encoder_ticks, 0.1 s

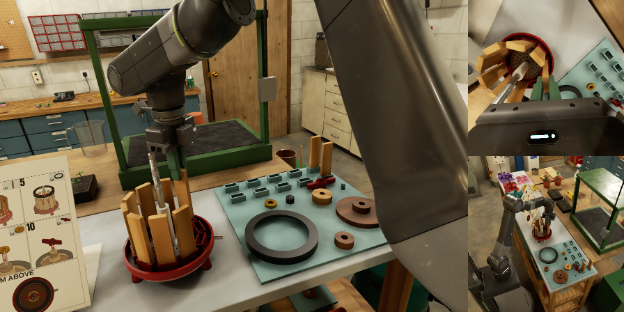R joints -33 39 70 0 71 -14, 566 248 188, 0 0 -100, 73 -68 0, 11. Torso joints 514. Base. Camera -14 273 471, 88 -24 -41, -29 -96 -7
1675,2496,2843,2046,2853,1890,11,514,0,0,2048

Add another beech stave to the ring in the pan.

1674,2499,2844,2046,2849,1890,0,514,0,0,2048
